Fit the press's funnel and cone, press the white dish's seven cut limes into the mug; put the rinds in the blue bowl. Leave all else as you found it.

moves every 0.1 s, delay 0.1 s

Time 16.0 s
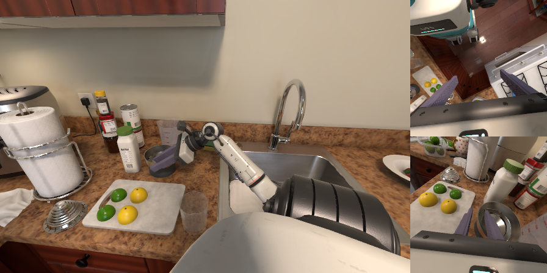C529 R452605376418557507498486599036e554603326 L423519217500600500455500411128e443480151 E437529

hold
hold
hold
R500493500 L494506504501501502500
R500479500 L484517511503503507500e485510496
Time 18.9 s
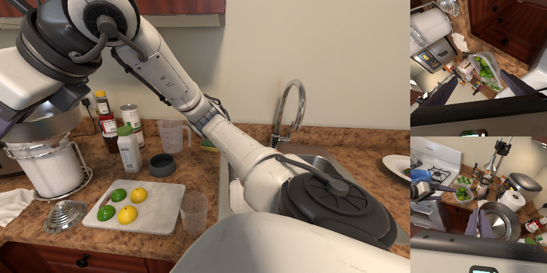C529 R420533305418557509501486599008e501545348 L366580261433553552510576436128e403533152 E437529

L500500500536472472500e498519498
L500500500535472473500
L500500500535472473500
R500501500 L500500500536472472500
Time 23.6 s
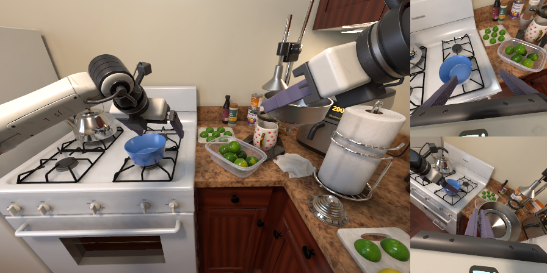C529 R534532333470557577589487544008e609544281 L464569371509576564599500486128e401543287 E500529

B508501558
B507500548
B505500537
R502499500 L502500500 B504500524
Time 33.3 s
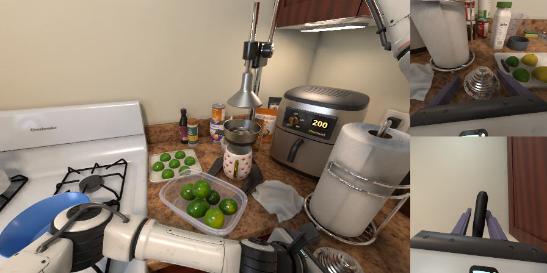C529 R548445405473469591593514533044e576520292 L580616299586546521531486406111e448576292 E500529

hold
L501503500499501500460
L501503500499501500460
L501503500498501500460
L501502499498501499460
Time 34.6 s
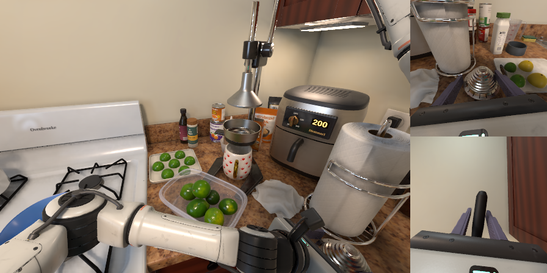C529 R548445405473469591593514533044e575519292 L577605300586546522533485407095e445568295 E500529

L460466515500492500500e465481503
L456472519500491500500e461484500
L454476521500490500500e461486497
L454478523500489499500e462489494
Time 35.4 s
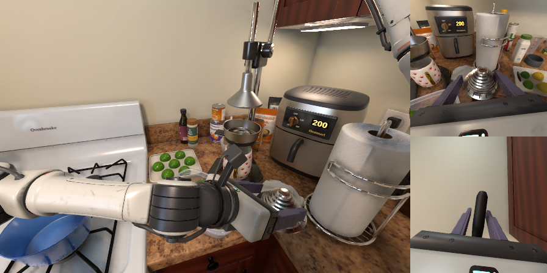C529 R548445405473469591593514533044e576520292 L540581317576546545557484419095e414554293 E500529

L463474535500484500500e483482493
L467472538500483500500
L472471542500482500500
L481475544500482500500
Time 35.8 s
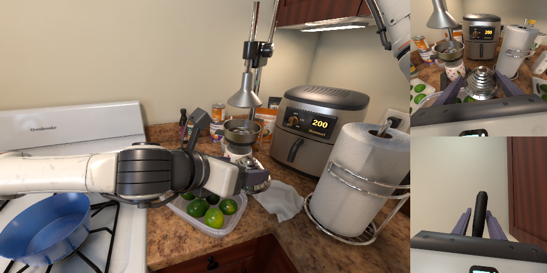C529 R548445405473469591593514533044e576520292 L524569332563546562575484435095e407546290 E500529

L488479545500483500500e519485507
L493484539501485500500
L497489529501489500500
L499495516501494500500
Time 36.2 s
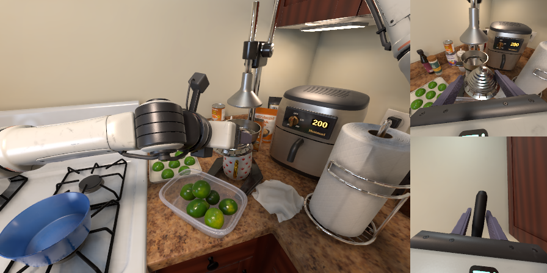C529 R548445405473469591593514533044e576520291 L518559351546547576589484456095e413540293 E500529

hold
hold
hold
L506501513
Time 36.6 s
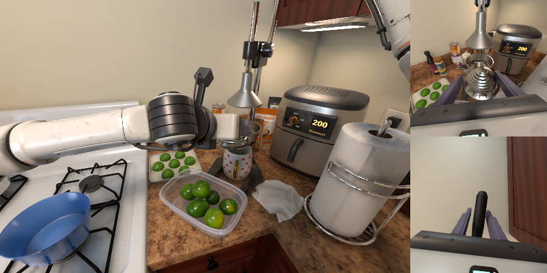C529 R548445405473469591593514533044e576520292 L517558355541546578591485461095e416539294 E500529

L512501527
L516502534
L517502536e525498506
L517501537501500500500
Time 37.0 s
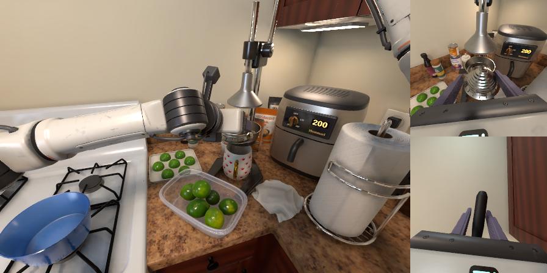C529 R548445405473469591593514533044e576519291 L522559365541547578591485461095e422540295 E500529

L517500538501500501500
L516503535501500502500
L514503530501500503500
L509506518501500508500
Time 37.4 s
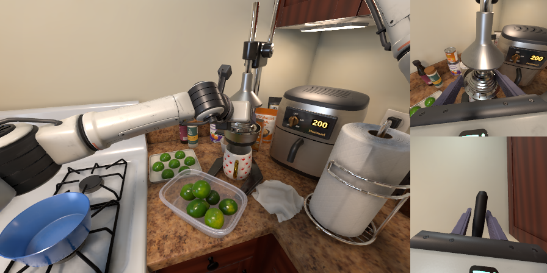C529 R548445405473469591593514533044e576520292 L529560381540547578591487461095e434540297 E500529

L505508507500499513500
L503509502500499515500
L502508501500499514500
L501506501500500511500
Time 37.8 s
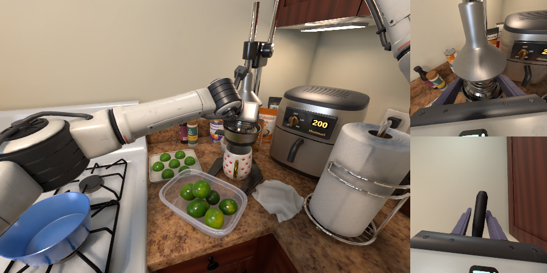C529 R548445405473469591593514533044e576520292 L532564386531553579592502462095e446537297 E500529

L501504500500500507500
L500502500
hold
L499499500500500500500
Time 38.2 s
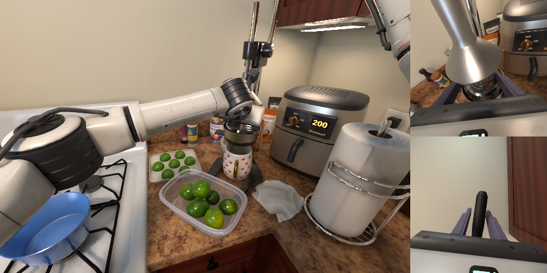C529 R548445405473469591593514533044e576520292 L532566386524557579592513462095e451536296 E500529

hold
L500499500500500500510
L500500500500500500504
hold
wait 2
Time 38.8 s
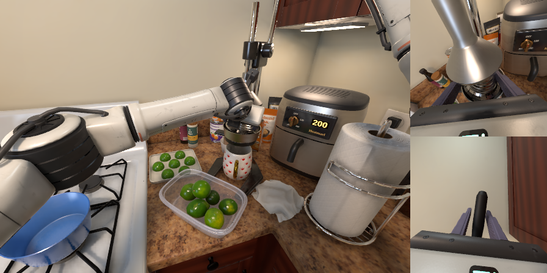C529 R548445405473469591593514533044e576520292 L532566386524557579592513462096e451536296 E500529

hold
L500499499
L497491489
L493482477
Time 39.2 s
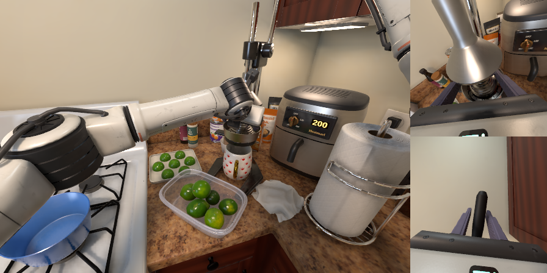C529 R548445405473469591593514533044e576520292 L532565386524557579592513462099e451536296 E500529

L488480467
L484484460
L480491459498503499500
L476500464497507499500e455497496
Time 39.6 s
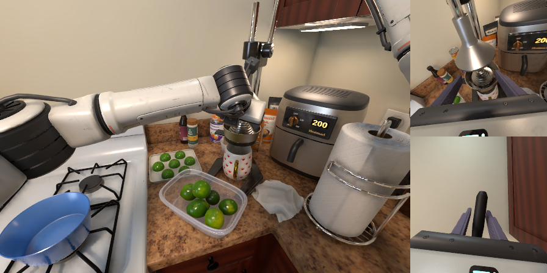C529 R548445405473469591593514533044e576520292 L527558373525556579592513462099e440531296 E500529

L469512485496511498500
L465522506495513498500
L463527518496512498500
L463528522497510498500
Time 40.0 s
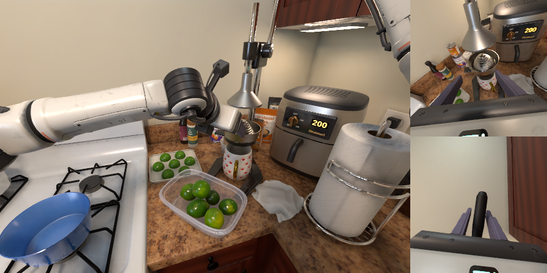C529 R548445405473469591593514533044e576520292 L513563367539559570584508447099e415537293 E500529

L462528522498508498500
L462528521499507498500
L461529519500506498500
L460529518500505498500
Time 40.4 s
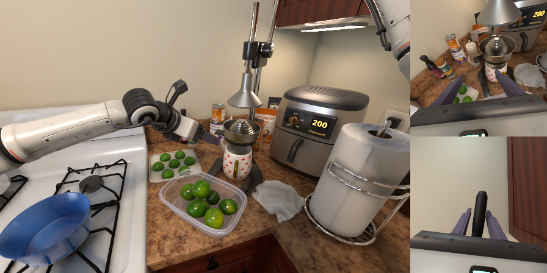C529 R548445405473469591593514533044e576520292 L498574375548560564578504437099e404544289 E500529

L460530516500505498500
L461530515501504498500
L461531513501504498500
L461532512501504498500
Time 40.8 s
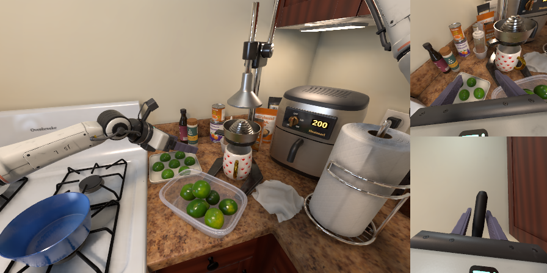C529 R548445405473469591593514533044e576520292 L480587382555558560573501432099e396554284 E500529

L462534511502503498500
L467535511503502497500
L478532512503501496500
L490527513503501497500
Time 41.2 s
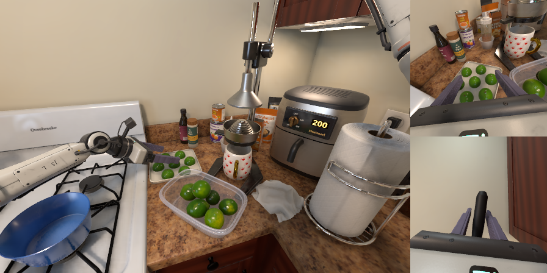C529 R548445405473469591593514533044e576520292 L464602387560554559570500429099e393565279 E500529

L498516508502500499500
hold
L500500500
hold
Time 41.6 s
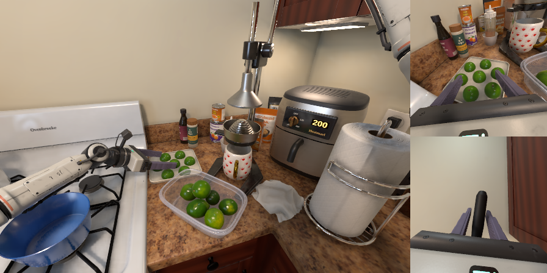C529 R548445405473469591593514533044e576520292 L462609391562550560570500428099e395571279 E500529

L501501501500500500461
L506505504
L509509508
L511512510
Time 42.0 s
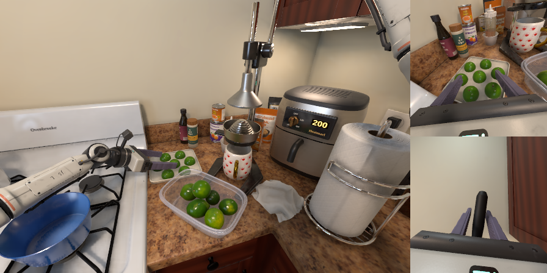C529 R548445405473469591593514533044e576520292 L462610392562550560570500428093e397571280 E500529

L512513510
L511512510
L510510510
L506506506
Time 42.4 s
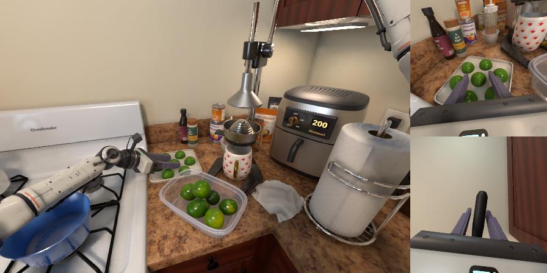C529 R548445405473469591593514533044e576520292 L467616396562550560569500428060e404574284 E500529

hold
hold
hold
L500501500500500500497
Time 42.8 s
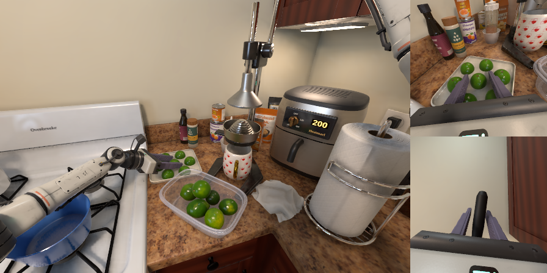C529 R548445405473469591593514533044e576520292 L469617397562550560570500428060e407574285 E500529

hold
L500500500
hold
L500500500500500500497
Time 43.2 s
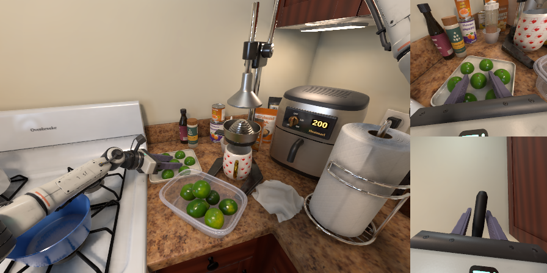C529 R548445405473469591593514533044e576520292 L469617397562550560570500428057e407574285 E500529

L500500500
L500500500500500500497
hold
L500500500500500500497
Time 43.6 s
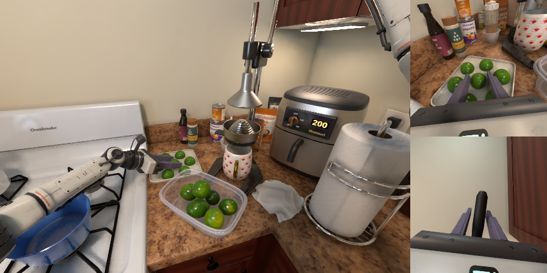C529 R548445405473469591593514533044e576520292 L469617397562550560570500428051e407574285 E500529

hold
L500500500500500500497
hold
L500497500501500500497
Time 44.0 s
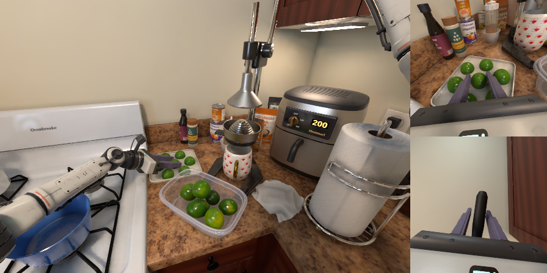C529 R548445405473469591593514533044e576520292 L469617397562550560570500428047e407574285 E500529

L499486498
L499472496500501500500
L506462494500503499500
L517459490500505499500
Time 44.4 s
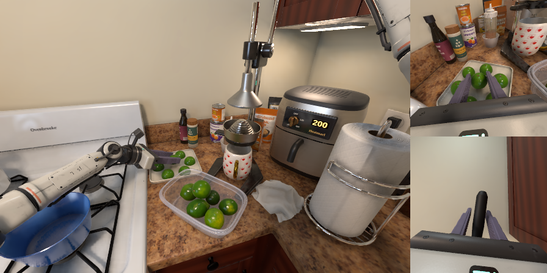C529 R548445405473469591593514533044e576520292 L469609396563550560569500427045e404572285 E500529

L526460487501505499500
L532462485501505498500
L534464483501505498500e498483503
L534465481501505498500e498481503
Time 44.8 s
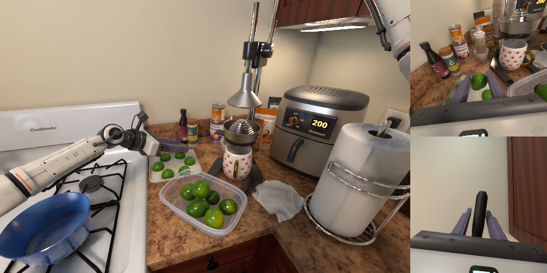C529 R548445405473469591593514533044e576520292 L483590389569547555563500422045e401562286 E500529

L533465481501505498500e500483503
L532464481501505498500
L531463481501505499500
L531463481501505498500
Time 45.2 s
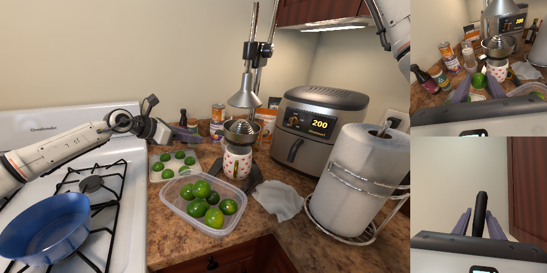C529 R548445405473469591593514533044e576520292 L495576382573545551558499418045e402557287 E500529

L532463483502506498500
L533463486502507498500
L537469493502507497500
L540477502502507497500
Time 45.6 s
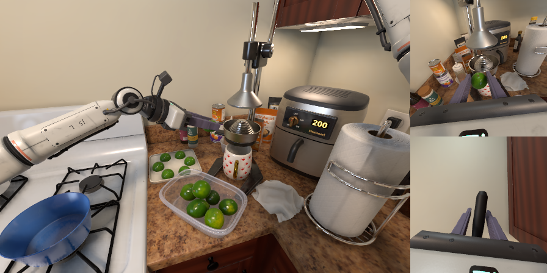C529 R548445405473469591593514533044e576520292 L510560375579542545550500413045e406550290 E500529

L539489510501504498500
L536498515
L531502516
L527502515
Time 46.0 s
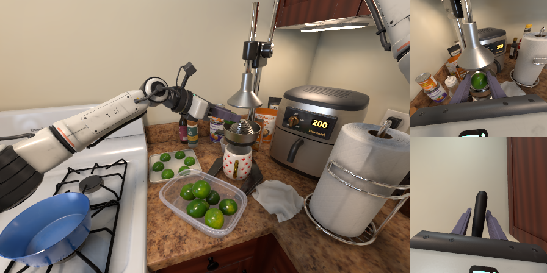C529 R548445405473469591593514533044e576520292 L526556380582539541545500411045e422548296 E500529

L521503512
L515503508
L507502504
L502501501
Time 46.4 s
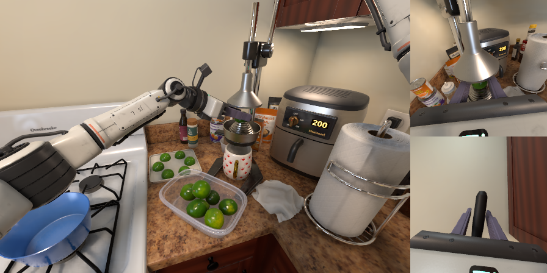C529 R548445405473469591593514533044e576520292 L535557384582539542545500411045e435547298 E500529

hold
hold
L500500501500500500518
hold
hold
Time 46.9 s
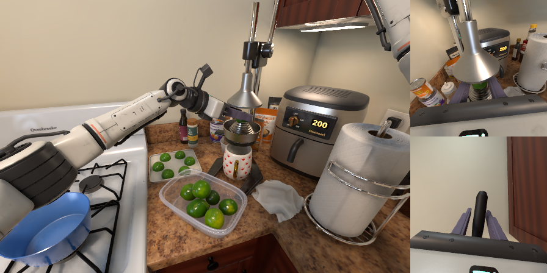C529 R548445405473469591593514533044e576520292 L535557384582539542546500411045e435548298 E500529

hold
hold
hold
L498500499
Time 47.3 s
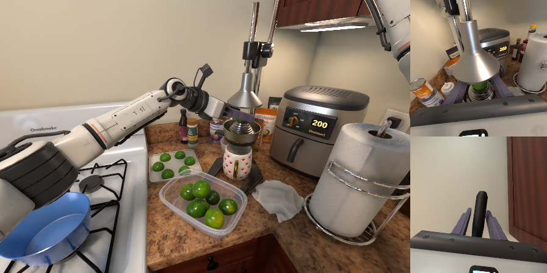C529 R548445405473469591593514533044e576520292 L535557384582539542545500411063e436547298 E500529

L489499494
L478498489
L469498485
L465499482
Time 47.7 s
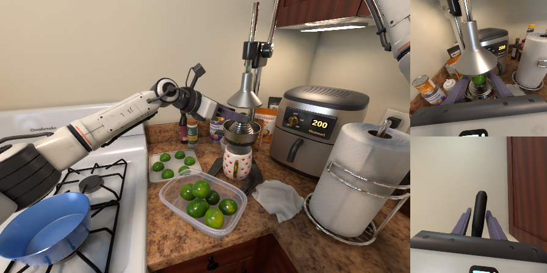C529 R548445405473469591593514533044e576520292 L529557381582539542546500411063e429548297 E500529

L467501483
L474502486
L486501492
hold
